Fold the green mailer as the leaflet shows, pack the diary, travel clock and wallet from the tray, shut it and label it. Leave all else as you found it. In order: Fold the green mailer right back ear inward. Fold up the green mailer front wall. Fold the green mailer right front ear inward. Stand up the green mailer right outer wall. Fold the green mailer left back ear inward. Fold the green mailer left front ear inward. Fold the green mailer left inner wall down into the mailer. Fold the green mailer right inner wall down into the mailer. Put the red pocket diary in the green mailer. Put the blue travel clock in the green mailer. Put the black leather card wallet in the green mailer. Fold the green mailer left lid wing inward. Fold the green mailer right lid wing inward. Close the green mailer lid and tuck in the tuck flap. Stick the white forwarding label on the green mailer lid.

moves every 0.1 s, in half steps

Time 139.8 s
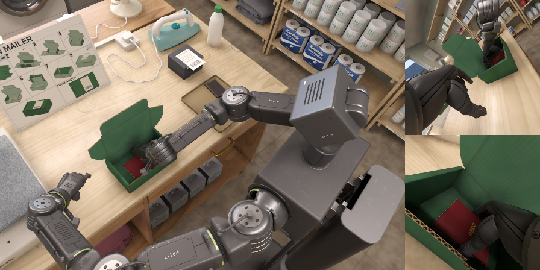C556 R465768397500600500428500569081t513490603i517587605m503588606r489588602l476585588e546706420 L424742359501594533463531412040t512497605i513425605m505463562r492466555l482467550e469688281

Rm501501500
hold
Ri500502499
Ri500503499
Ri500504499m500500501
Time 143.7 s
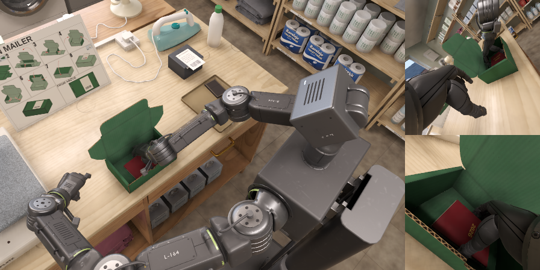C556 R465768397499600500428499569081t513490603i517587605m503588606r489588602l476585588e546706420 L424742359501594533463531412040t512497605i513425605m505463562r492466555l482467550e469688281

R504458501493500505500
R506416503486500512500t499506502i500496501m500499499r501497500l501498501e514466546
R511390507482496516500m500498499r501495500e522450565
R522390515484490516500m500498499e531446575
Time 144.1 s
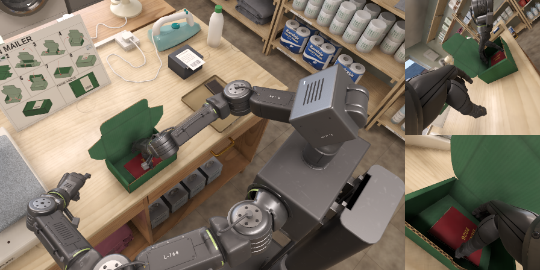C556 R466759397495600495427500569079t513494604i517584605m503586606r490585602l477583588e548702426 L424742359501594533463531412040t512497605i513425605m505463562r492466555l482467550e469688281

R537416525489478511500t500502500i501500500m500501499r500498500
R550444535495468505500t500508501i500497501m500499500
R563470542500460502500t500500499i500499500m500498500
R570486547504456499500t500506501i500496500m500497500
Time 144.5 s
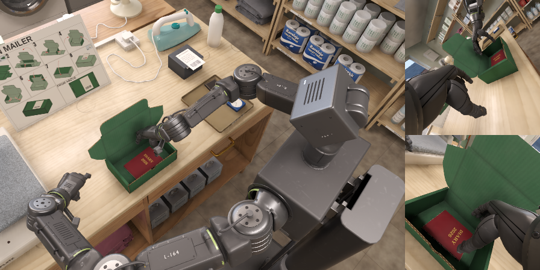C556 R472748401491599490418499558071t513500605i517582606m503585605r490583602l477583589e556697439 L424742359501594533463531412040t512497605i513425605m505463562r492466555l482467550e469688281

R574494550506452499500t500514501i500492501m500495500e577480573
R576496550508452497500t500497499i500502499m500499500e582476569
R576496550508452497500t500493499i500504499e583474563
R576498550508452497500e585474557
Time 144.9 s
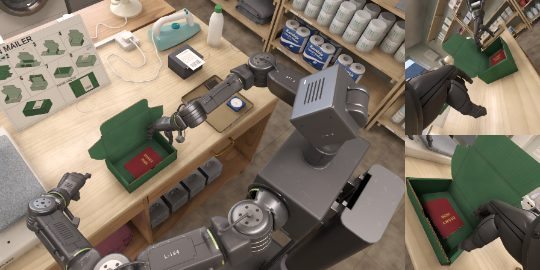C556 R483747409494600492406497535068t513500605i517581606m503582605r490583602l477583589e569693450 L424742359501594533463531412040t512497605i513425605m505463562r492466555l482467550e469688281

R576498550506452497500e586472551
R576498550506450497500
R576496550506452497500
R576496550508452497500
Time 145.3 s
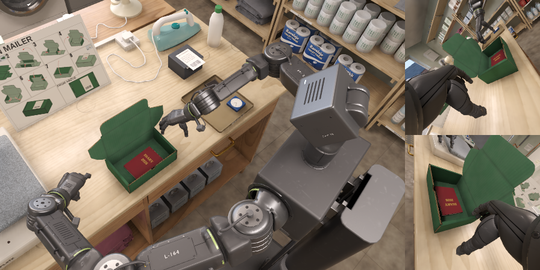C556 R495747417498600495400498508074t512496605i518582605m503583605r490583602l477583589e583689458 L424742359501594533463531412040t512497605i513425605m505463562r492466555l482467550e469688281

R578498552506452499500
R579498557506452499500
R583500561504454499500
R588502568504458499500e591466516
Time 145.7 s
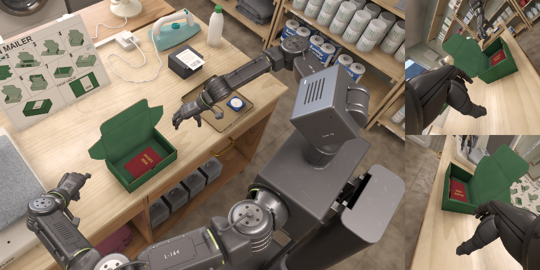C556 R507746426499600499402499482074t513496605i518582605m503583605r490583602l477583589e597685462 L424742359501594533463531412040t512497605i513425605m505463562r492466555l482467550e469688281

R595504577504460499500
R600504586502462498500
R603506592502464498500
R607508594500464498500
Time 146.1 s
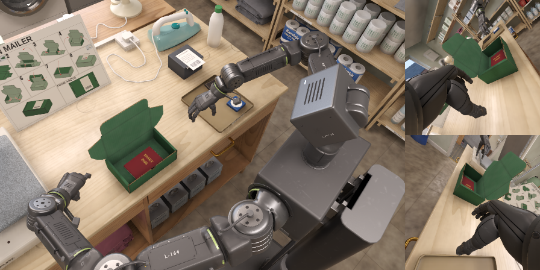C556 R522747439500600500408500461074t513496605i518582605m503583605r490583602l477583589e613681463 L424742359501594533463531412040t512497605i513425605m505463562r492466555l482467550e469688281

R607510594500464500500
R609510595498464500500
R608508597500466500500
R607508596500466498500
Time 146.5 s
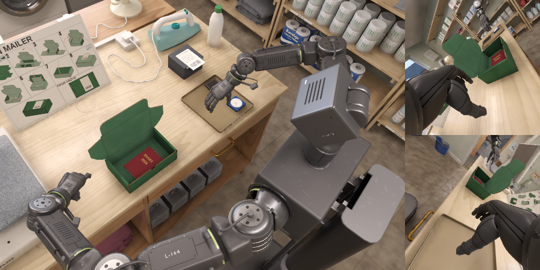C556 R539749454499600500417499445074t513496605i518582605m503583605r490583602l477583589e628683461 L424742359501594533463531412040t512497605i513425605m505463562r492466555l482467550e469688281

R607510594500466498500e544500488
R601514590500466498500e527502491
R582532571500474498500e513502496
R554546547500482498500
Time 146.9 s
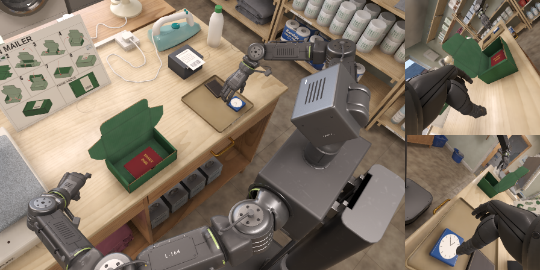C556 R554751468499600500428500431074t513496605i518582605m503583605r490583602l477583589e634684459 L424742359501594533463531412040t512497605i513425605m505463562r492466555l482467550e469688281

R531544524500490498500
hold
L502498498
hold
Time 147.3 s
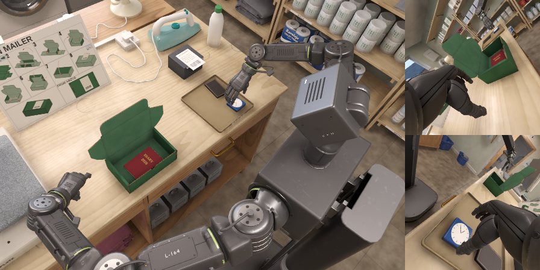C556 R558757472500600500431500428074t513496605i518582605m503583605r490583602l477583589e633685459 L424742359501594533463531412040t512497605i513425605m505463562r492466555l482467550e469688281

hold
hold
R501522504500498500500
R503542510
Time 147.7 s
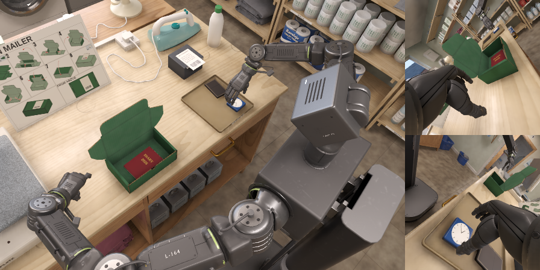C556 R558757472500600500431500428074t513496605i518582605m503583605r490583602l477583589e633685459 L424742359501594533463531412040t512497605i513425605m505463562r492466555l482467550e469688281

R503554510500496500500
R503548508500498500500
R502538502
R502530500
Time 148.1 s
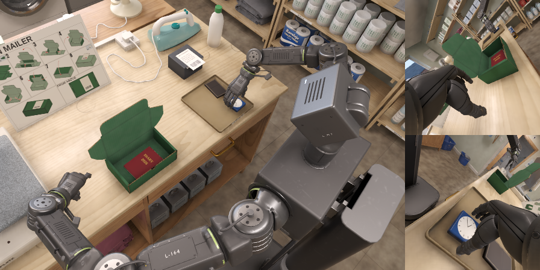C556 R558765473500600500432500427074t513496605i518582605m503583605r490583602l477583589e630688460 L424742359501594533463531412040t512497605i513425605m505463562r492466555l482467550e469688281

hold
R502510498
hold
Rt500502500i500497500m500497500r500497500l500498501
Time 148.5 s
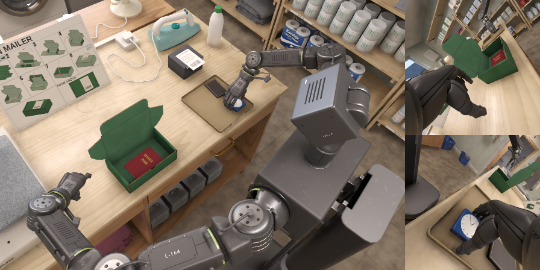C556 R558768473500600500432500427074t513496605i518582605m503583605r490583602l477583589e629690460 L424742359501594533463531412040t512497605i513425605m505463562r492466555l482467550e469688281

Rt500508500i500491500m500492500r500492500l500493503
Rt500511500i500489500m500488500r500489500l500491503
Rt500509500i500495500m500495500r500495500l500496502
Rt500498500m500495500r500495500l500496501
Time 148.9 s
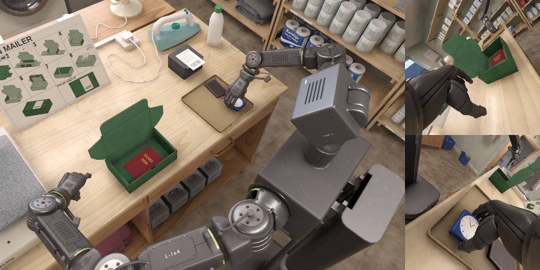C556 R558768473500600500432500427059t513503605i517574605m503574605r490574602l477575592e629690460 L424742359501594533463531412040t512497605i513425605m505463562r492466555l482467550e469688281

Rt500506500i500496500m500499500r500499500l500496500
Rt500514500i500492500m500497500
Rt501523499i500489500m500496500r500499500
Rt501521499r500498500
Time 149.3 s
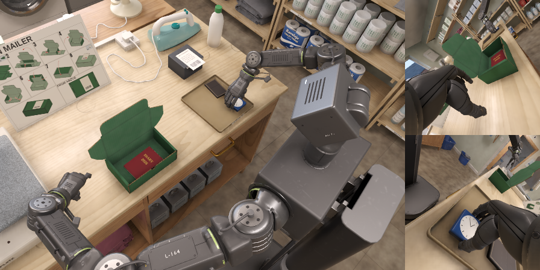C556 R558768473500600500432500427057t513504605i518574605m503574605r490574602l477570592e629690460 L424742359501594533463531412040t512497605i513425605m505463562r492466555l482467550e469688281

Ri500488499m500494499l500499500
Rt500520498
hold
Ri500488500
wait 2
R498470498
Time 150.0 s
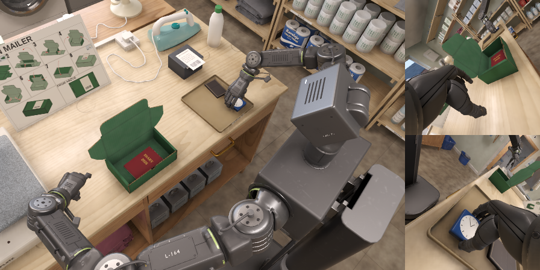C556 R558768473500600500432500427057t513504605i518573605m503574605r490574602l477570592e629690460 L424742359501594533463531412040t512497605i513425605m505463562r492466555l482467550e469688281

R493442491
R475428475
R452434451500502500500
R426450430e468486510
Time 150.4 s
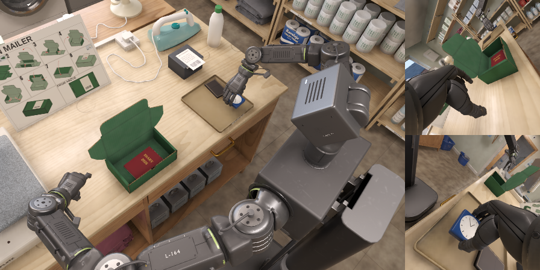C556 R554758469500600500432500427057t513504605i518573605m503574605r490574602l477570592e631687460 L424742359500594533463531412040t512497605i513425605m505463562r492466555l482467550e469688281

R406462413500504500500e450488514
R395470404e433490516
R392472399500504502500e424494514
R392472397500504502500e420494512
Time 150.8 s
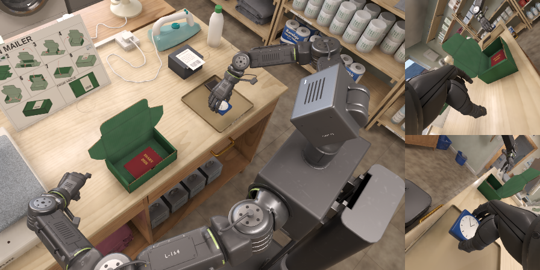C556 R537753455501600501430501428057t513504605i518573605m503574605r490574602l477570592e622685462 L424742359501594533463531412040t512497605i513425605m505463562r492466555l482467550e469688281

R394472398e410496509
R395474396500504502500e399490505
R392474397
R392476397500504502500
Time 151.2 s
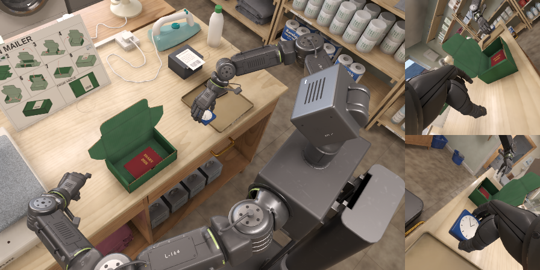C556 R520749438500600501429501430057t513504605i518573605m503574605r490574602l477570592e607683463 L424742359501594533463531412040t512497605i513425605m505463562r492466555l482467550e469688281

R390478399500504502500
R390482401500506502500e378486478
R388484403500506502500 Le497498506
R387490407500506500500
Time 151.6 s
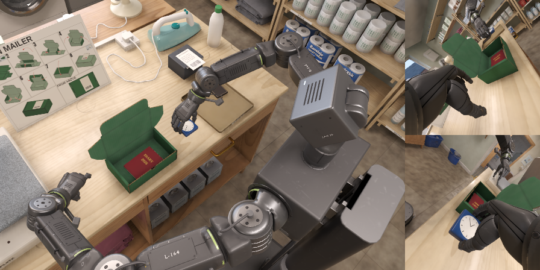C556 R502746423500600500427501432057t513504605i518573605m503574605r490574602l477570592e588681461 L424742359501594533463531412040t512497605i513425605m505463562r492466555l482467550e469689280

R387494411500506500500
R392504417500506502500
R395508424500506502500
R402514433500506502500
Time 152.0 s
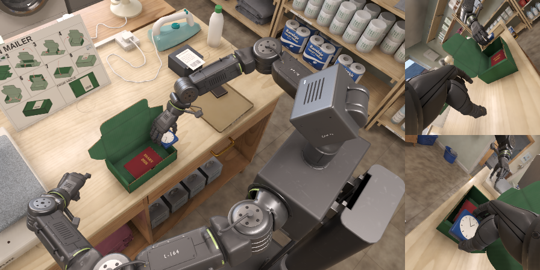C556 R484747410501600500425501434057t513504605i518573605m503574605r490574602l477570592e569681452 L424742359501594533463531412040t512497605i513425605m505463562r492466555l482467550e469688280

R411518440
R437514458
hold
R489502493
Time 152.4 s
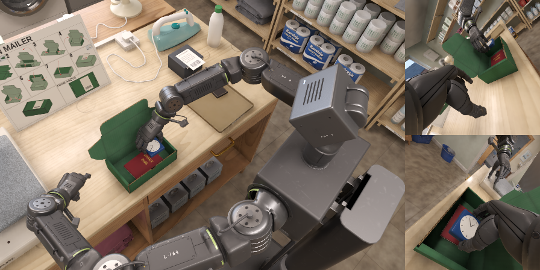C556 R474749403501600500424501435057t513504605i518573605m503574605r490574602l477570592e558685444 L424742359501594533463531412040t512497605i513425605m505463562r492466555l482467550e469688280

hold
hold
hold
hold
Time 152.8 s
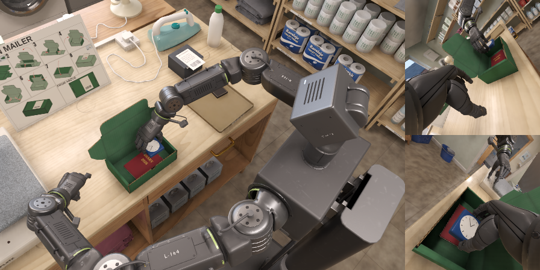C556 R474749403500600500424501435057t513504605i518573605m503574605r490574602l477570592e558685443 L424742359501594533463531412040t512497605i513425605m505463562r492466555l482467550e469688280

hold
R504500502
hold
hold
hold
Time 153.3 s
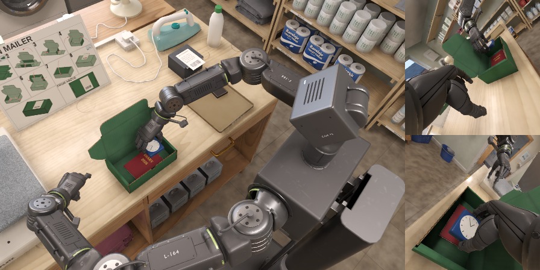C556 R474750403500600500424500435057t513504605i518573605m503574605r490574602l477570592e558685443 L424742359501594533463531412040t512497605i513425605m505463562r492466555l482467550e469688280

hold
R502526500e497512494
R502552500e492530487
R504572499e490546483
R504574499e494546483
